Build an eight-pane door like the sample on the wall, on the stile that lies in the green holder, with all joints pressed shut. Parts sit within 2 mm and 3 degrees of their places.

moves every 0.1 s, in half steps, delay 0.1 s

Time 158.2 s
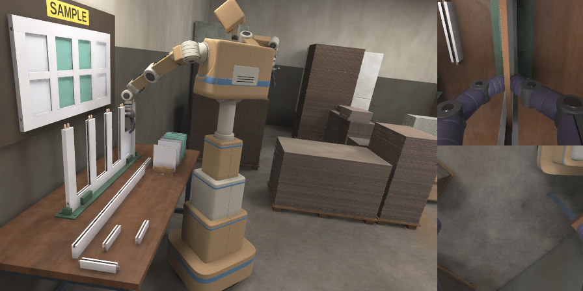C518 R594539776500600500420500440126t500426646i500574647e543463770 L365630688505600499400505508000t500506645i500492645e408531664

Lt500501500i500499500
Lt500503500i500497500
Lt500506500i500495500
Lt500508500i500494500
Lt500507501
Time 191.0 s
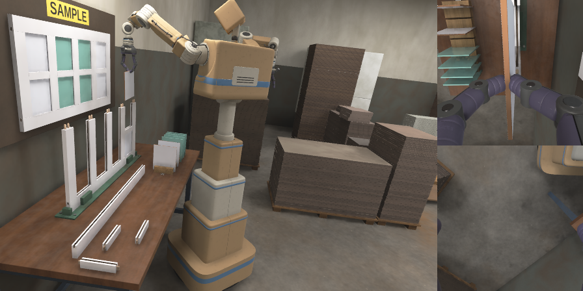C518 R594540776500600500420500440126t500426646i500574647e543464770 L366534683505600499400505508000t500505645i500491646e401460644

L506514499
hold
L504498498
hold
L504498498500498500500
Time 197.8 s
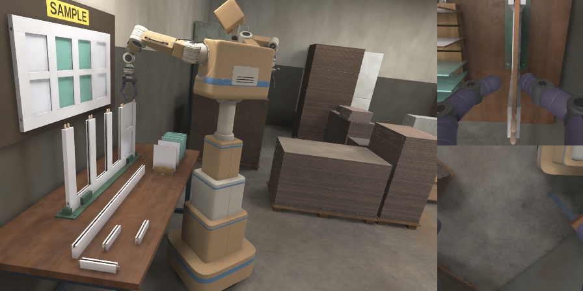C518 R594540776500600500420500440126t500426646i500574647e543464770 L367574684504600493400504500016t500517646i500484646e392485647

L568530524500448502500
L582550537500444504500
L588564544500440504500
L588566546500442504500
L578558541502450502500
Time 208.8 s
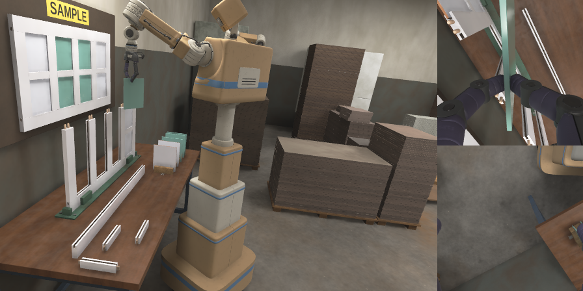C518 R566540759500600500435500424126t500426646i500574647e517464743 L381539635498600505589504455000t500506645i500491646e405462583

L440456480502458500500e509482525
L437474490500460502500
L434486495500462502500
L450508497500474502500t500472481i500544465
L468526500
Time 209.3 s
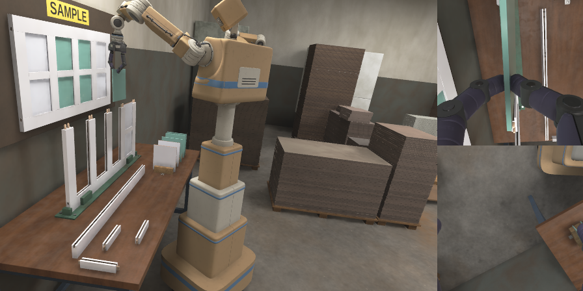C518 R566540759500600500435500424126t500426646i500574647e517464743 L364531631497600505599503490000t500506645i500491646e407459588

L486532498
L498526498502500502500
L504516499
L504504499
hold
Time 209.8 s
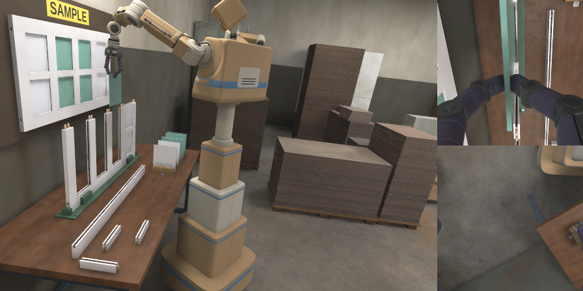C518 R566540759500600500435500424126t500426646i500574647e517464743 L361538631496600506600504492000t500506645i500491646e404463590

hold
hold
hold
L504496497
hold
hold
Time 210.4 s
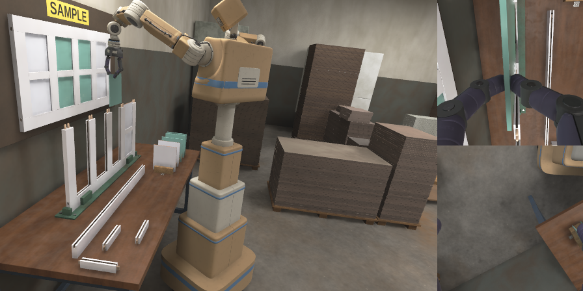C518 R566540759500600500435500424126t500426646i500574647e517464743 L361538631496600506600504492000t500506645i500491646e404463589

L504496499
hold
L504498499
L506508497500498502500
L507520495499498504500
L507526495
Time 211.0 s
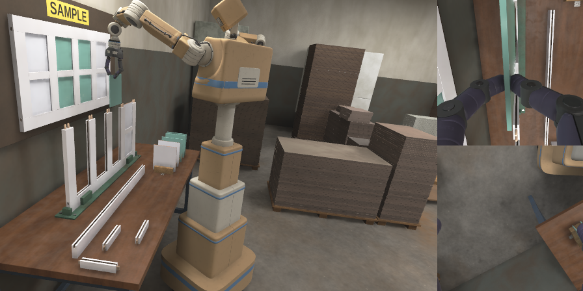C518 R566540759500600500435500424126t500426646i500574647e517464743 L362540631495600505600505493000t500506645i500491646e404463589

L504524497
hold
L504502499
hold
hold
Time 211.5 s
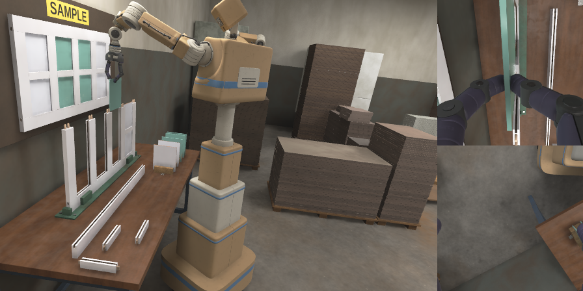C518 R566540759500600500435500424126t500426646i500574647e517464743 L362544630494600505600506493000t500506645i500491646e403466587

L502498500
L500500500
L500504498
L502504498
L502504498
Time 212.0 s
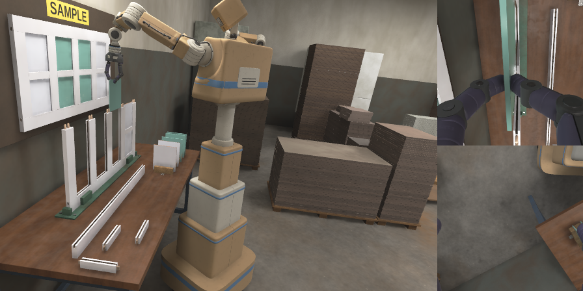C518 R566540759500600500435500424126t500426646i500574647e517464743 L361545630494600505600506493000t500506645i500491646e402466587

L504504499
hold
hold
L502496498
hold
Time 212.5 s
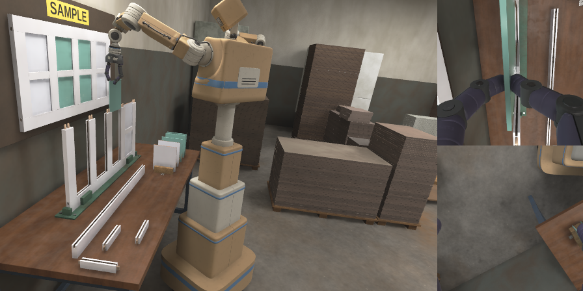C518 R566540759500600500435500424126t500426646i500574647e517464743 L361546630494600505600506493000t500506645i500491646e402467587

L504498499
L504510499
L504528499498500502500
L504554499496500501500
L502578498496500501500
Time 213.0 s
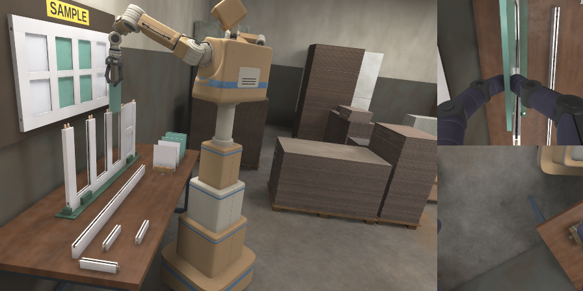C518 R566540759500600500435500424126t500426646i500574647e517464743 L361551630494600504600506493000t500506645i500491646e401469587

L502596498496500501500e478566511
L502600498e479576509
L502602498e483578508
L502602498e488576513
L504600499e492572513
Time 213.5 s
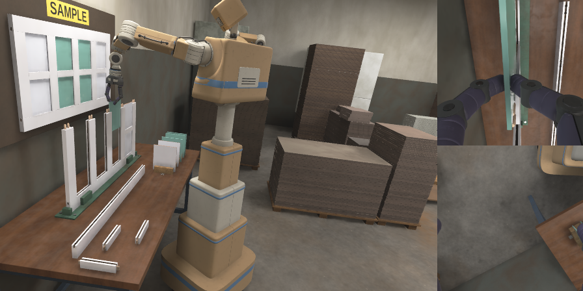C518 R566540759500600500435500424126t500426646i500574647e517464743 L361577630494600501600506492000t500506645i500491646e397485589

L504600499e496574518
L502602498e499576522
L502604498
L502604498
L502598500
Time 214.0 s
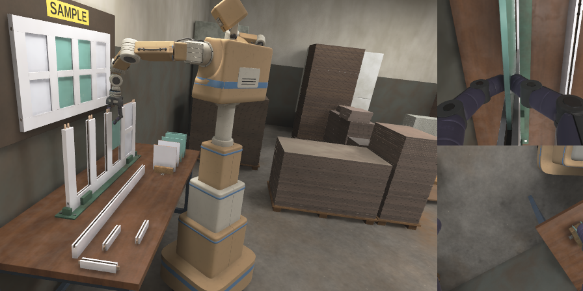C518 R566540759500600500435500424126t500426646i500574647e517464743 L361605630494600501600506492000t500506645i500491646e396504593

L502594500t500472482i500544464
L502584500
L502560500
L502540500
L502522500
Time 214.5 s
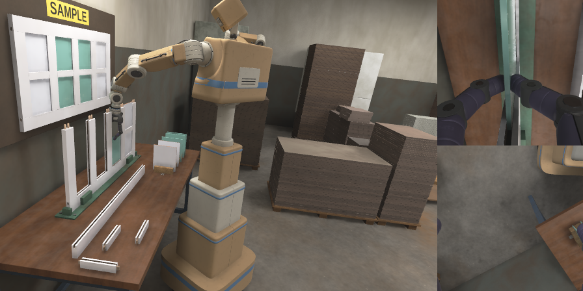C518 R566540759500600500435500424126t500426646i500574647e517464743 L361626630494600501600506492000t500506645i500491646e401521603

L502516498
L502510498
L502506498500500502500
L504502499
L504500499
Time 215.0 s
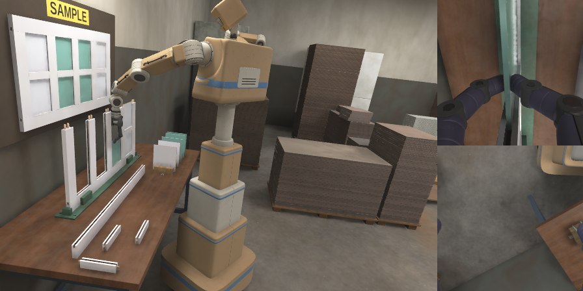C518 R566540759500600500435500424126t500426646i500574647e517464743 L361630630493600501599507492000t500506645i500491646e404526606

hold
hold
L502496498
hold
hold
hold
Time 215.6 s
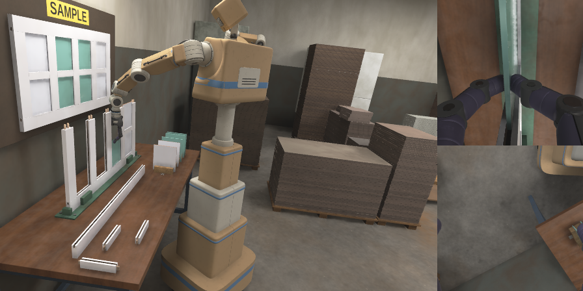C518 R566540759500600500435500424126t500426646i500574647e517464743 L361630630493600501599507492000t500506645i500492646e404526606

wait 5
Lt500484491i500528483
Lt500498499i500503499
Lt500502500i500498500
Lt500503500i500496500
Lt500507500i500494500
L504496497t500508500i500494500
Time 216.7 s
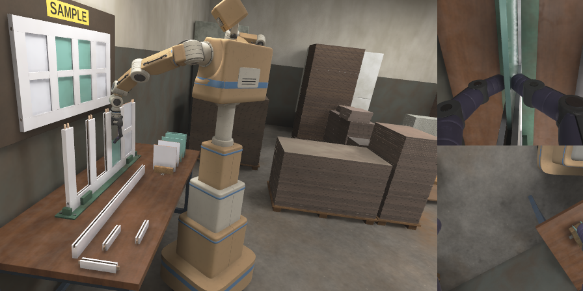C518 R566540759500600500435500424126t500426646i500574647e517464743 L361630631493600502599507492003t500509645i500489647e404526606

Lt500507500i500496500
Lt500503501
L504492497
L504482497
L506464497
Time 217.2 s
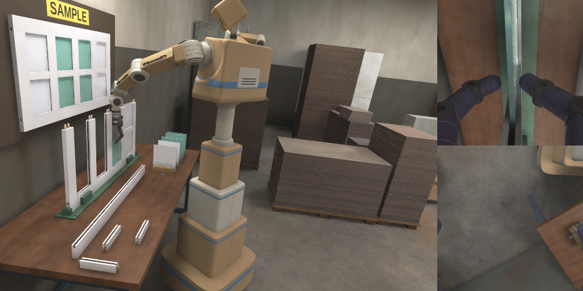C518 R566540759500600500435500424126t500426646i500574647e517464743 L361630630493600502599507492017t500517646i500484646e404526606

L506440497
L504418499
L502408498
L503408496
L504406497
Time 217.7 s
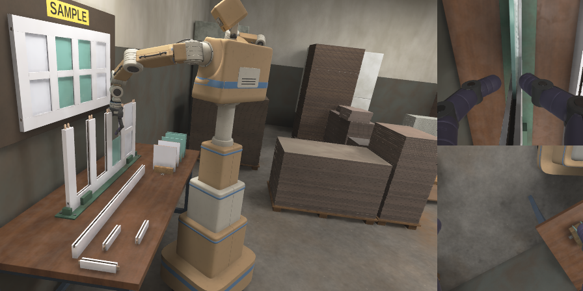C518 R566540759500600500435500424126t500426646i500574647e517464743 L361615630492600502599508492016t500517646i500484646e398513596

L504404499e490438487
L504406499e493440493
L502408498
L502404498
L506410499498502498500
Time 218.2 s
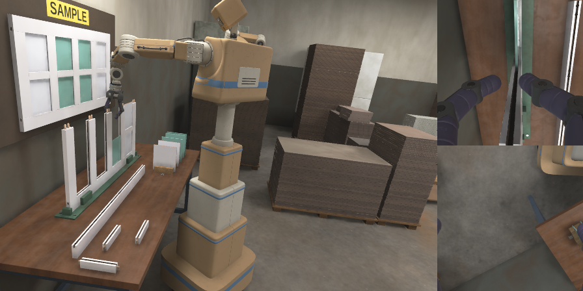C518 R566540759500600500435500424126t500426646i500574647e517464743 L361591630492600502599508492016t500517646i500484646e395498589

L512422502498504498500
L523448509498510498500e503464506
L540484515498518498500e503476510
L561516524498528498500
L581544531498538498500
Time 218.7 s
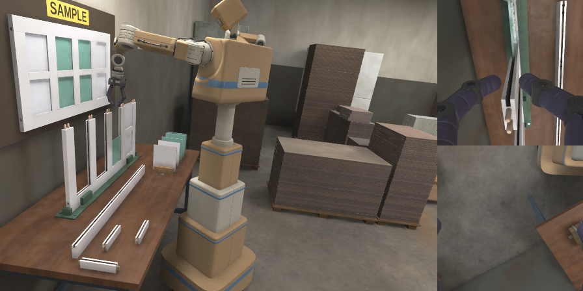C518 R566540759500600500435500424126t500426646i500574647e517464743 L365576632493600502599507485016t500517646i500484646e396489587

L592560534496546497500
L598566539496548497500
L596562539499546496500
L584554533499540496500
L567542525500532498500
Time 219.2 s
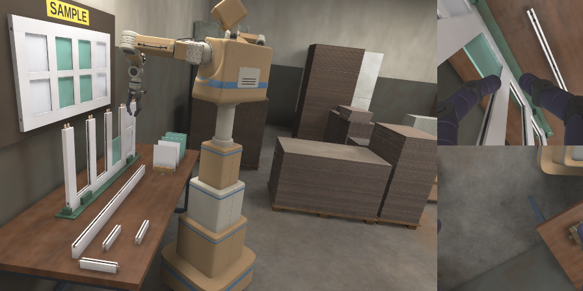C518 R566540759500600500435500424126t500426646i500574647e517464743 L388591641496600501586504449016t500517646i500484646e396496594

L546528516500522498500
L527514508500514498500
L510504501
hold
hold
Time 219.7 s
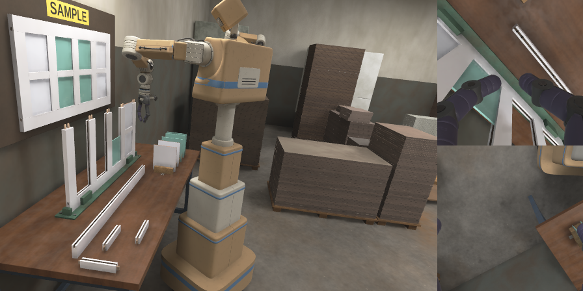C518 R566540759500600500435500424126t500426646i500574647e517464743 L398598646497600501575502434016t500517646i500484646e397500599

hold
hold
hold
L500496498
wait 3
B501499496
B503495482
B506491465
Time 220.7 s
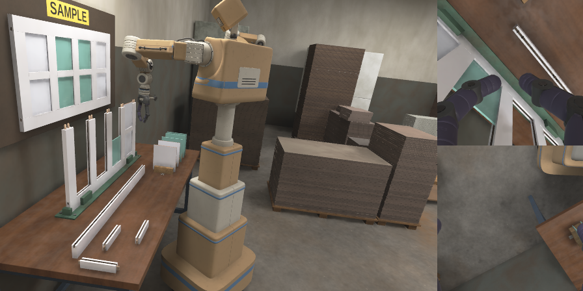C518 R567540759500600500435500424126t500426646i500574647e518464743 L398598646498600501575502434016t500517646i500484646e396500600

B509488453
B509488453
B507490462
B504495481
hold
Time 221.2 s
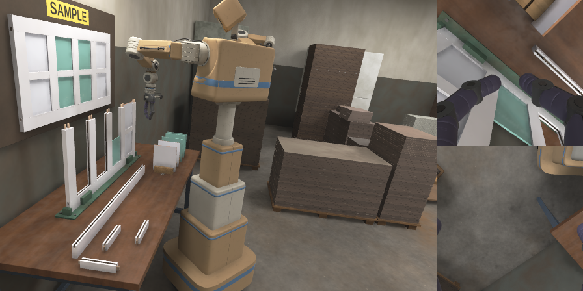C518 R584540759500600499425500434126t500426646i500574647e533464748 L401598670498600501565502424016t500517646i500484646e393500623

hold
hold
hold
hold
hold
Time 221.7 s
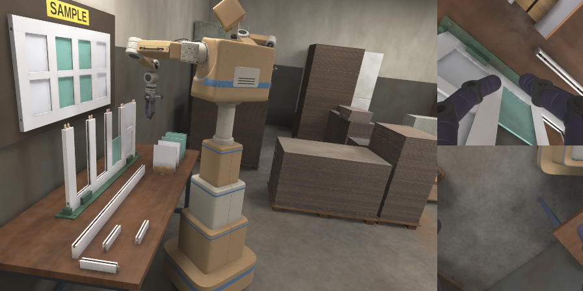C518 R585540757500600500424500435126t500426646i500574647e534464749 L401598671498600501564502423016t500517646i500484646e393500625

hold
hold
hold
hold
L512504498500508500500
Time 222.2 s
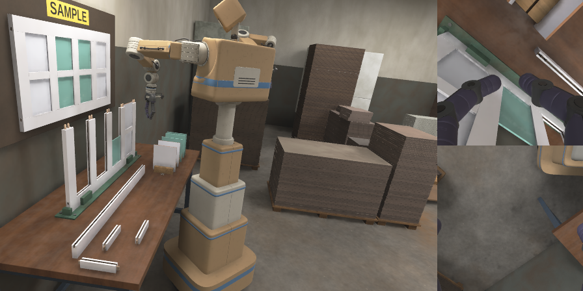C518 R585540757500600500424500435126t500426646i500574647e534464749 L402598671498600501564502423016t500517646i500484646e393500625

L526514499500516500500
L546532505498532500500
L562546511498546498500
L568560516496558498500
L568568520496562498500
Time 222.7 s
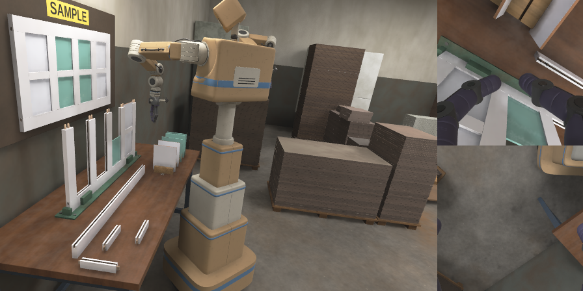C518 R585540757500600500424500435126t500426646i500574647e534464749 L410604673498600501546501411016t500517646i500484646e395504630

L565568524498560498500
L561564525498558498500e545538559
L542544517498542498500
L528528511500528498500
L512512504
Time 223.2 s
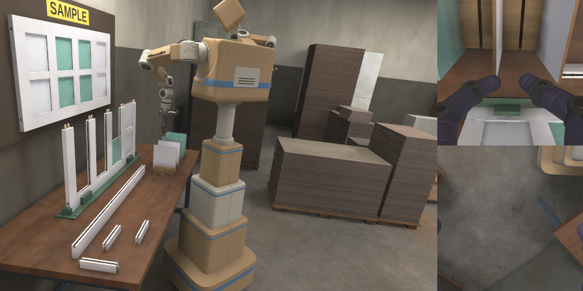C518 R585540758500600500424500435126t500426646i500574647e534464749 L425621678500600497498497400016t500517646i500484646e405515645

L504502498502504500500
hold
hold
L500506504
L500520510
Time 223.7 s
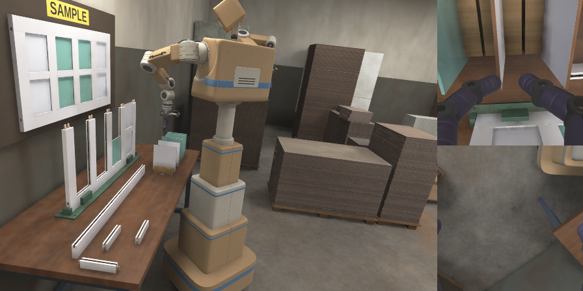C518 R585540758500600500424500435126t500426646i500574647e534464749 L426623679500600498492498400016t500517646i500484646e406516646

L502540514
L502556518500500502500
L502558510
L500550502
L500538496
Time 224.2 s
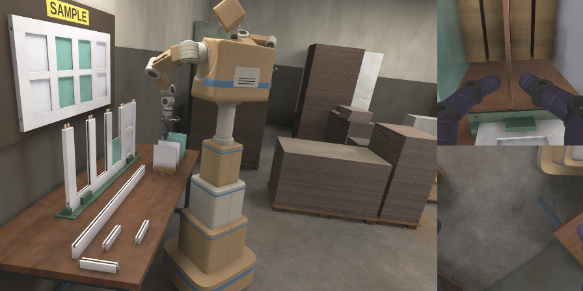C518 R585540758500600500424500435126t500426646i500574647e534464749 L427634683500600497492497400016t500517646i500484646e413524649

L500524496
L500510496
L500502496
hold
Lt500494500i500505500
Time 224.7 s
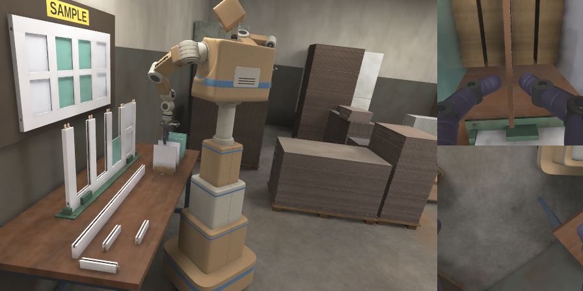C518 R585540758500600500424500435126t500426646i500574647e534464749 L427640683499600497492497400016t500517646i500484646e416529650

hold
Lt500494500i500505500
Lt500494500i500505500
Lt500494500i500505500
Li500505500
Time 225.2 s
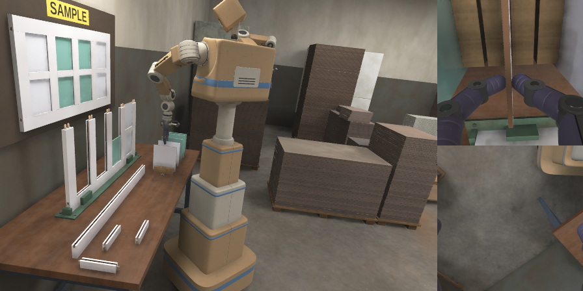C518 R585540758500600500424500435126t500426646i500574647e534464749 L427640683499600497492497400003t500509647i500489647e416529649

Lt500493496i500510495
Lt500482489i500528483
Lt500472480i500541469
Lt500470479i500543467
hold
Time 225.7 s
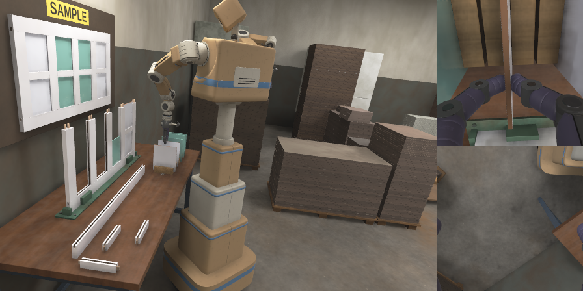C518 R585540758500600500424500435126t500426646i500574647e534464749 L427640683499600497492497400000t500506645i500491646e416529649

hold
L500484498i500543467
L500468498
L500444498
L502424498500500498500
L502408500
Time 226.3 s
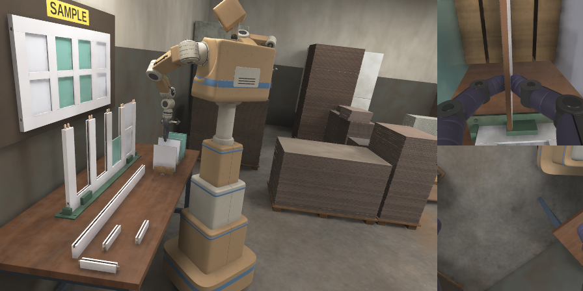C518 R585540758500600500424500435126t500426646i500574647e534464749 L427634683499600498492498400000t500506645i500491646e413525649

L500408498
L500406498
L500406498
L500404500
L498406498
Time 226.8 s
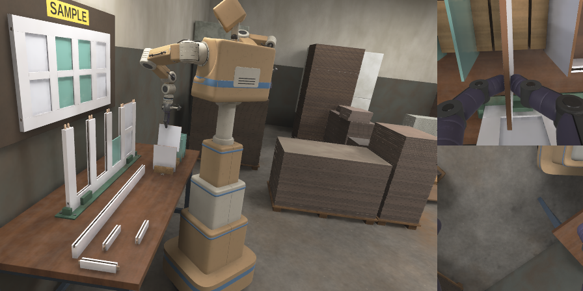C518 R585540758500600500424500435126t500426646i500574647e534464749 L427611684500600498492498400000t500506645i500491646e405510646

L486408492500492500500
L470410485500480500500e479430474
L441412473500462500500e471424455
L417418462500448498500e466434433
L405422456502442498500e470438425
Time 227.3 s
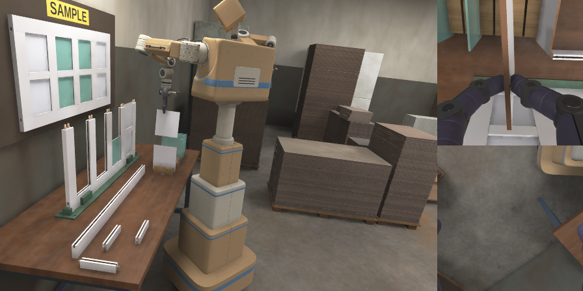C518 R586540758500600500424500435126t500426646i500574647e534464749 L420587681499600499506499400000t500505645i500491646e399494639

L405426454502442500500e478448428
L415430460502446500500e484456434
L429440466502454500500e495460452
L449454475502468500500e499468468
L470470485500480502500e502482488
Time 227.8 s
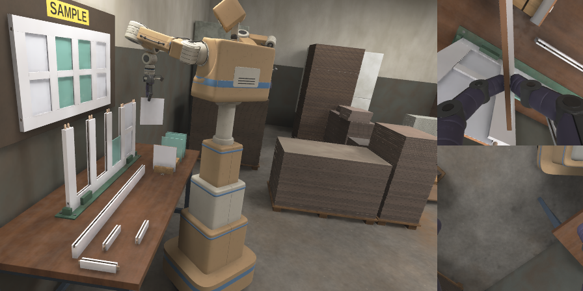C518 R585540757500600500424500435126t500426646i500574647e534464749 L398570671500600502552501415000t500505645i500491646e394480620

L488486492500490500500e502494500
hold
hold
L502496498500500502500
hold
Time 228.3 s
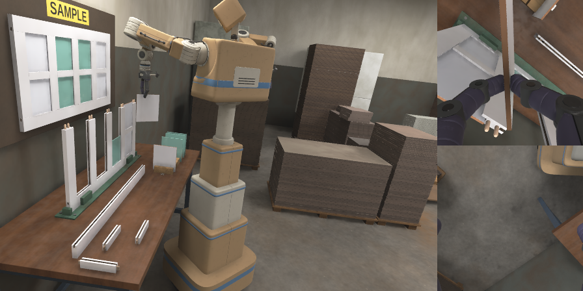C518 R585540758500600500424500435126t500426646i500574647e534464749 L393566670500600502560502420000t500505645i500491646e394478617

hold
hold
L502498498
hold
L502500498
hold
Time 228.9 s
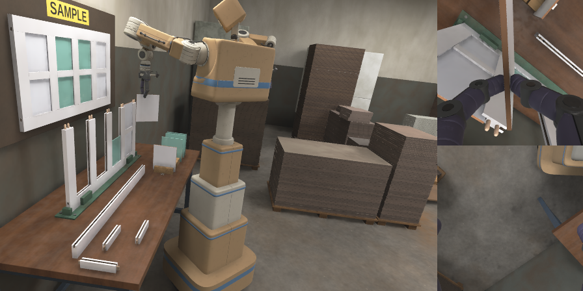C518 R585540758500600500424500435126t500426646i500574647e534464749 L393566670499600502560502420000t500505645i500491646e394478618

Lt500472481i500543466
hold
L504496498
B498502501
L502496498 B492508503
B484517506
B476526509
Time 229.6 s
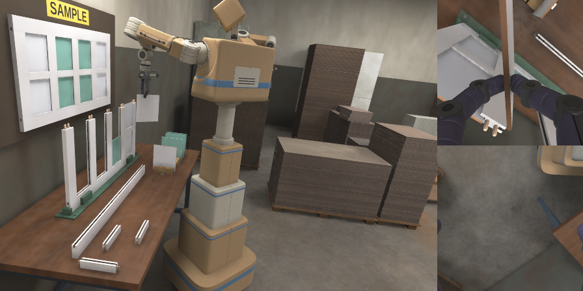C518 R585540757500600499424500435126t500426646i500574647e534464747 L393567669499600502560502420000t500506645i500491646e394478615

B471532512
B466536514
B463539515
B463539515
B466537514
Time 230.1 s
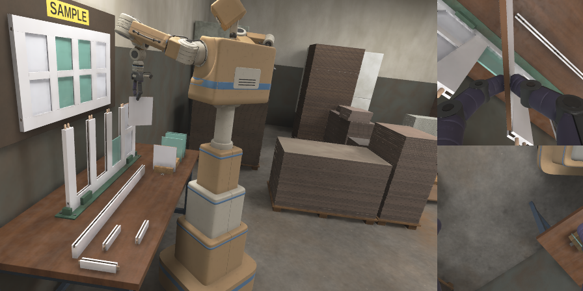C518 R577540736500600500427500432126t500426646i500574647e527464725 L390567639499600502564502423000t500506645i500491646e393478587

B470532512
B477525509
B485516506
B493507503
B494507503
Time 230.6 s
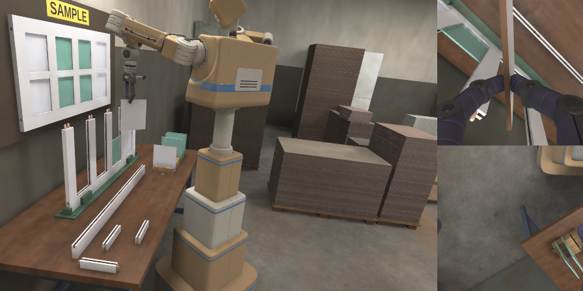C518 R572539717500600500430500429126t500426646i500574647e522464706 L388567614499600502567502426000t500506645i500491646e393478564

B489514505
B482523508
B476531511
B472536514
B468541515
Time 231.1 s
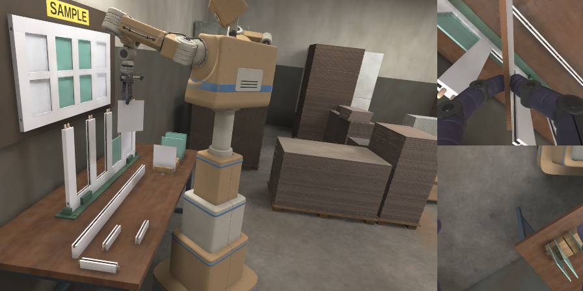C518 R568540709500600500431500427126t500426646i500574647e518464694 L387567601499600502568502427000t500506645i500491646e392478548

B468541515
B468541515
Lt500472482i500544465 B471536514
B476530511
B482523509
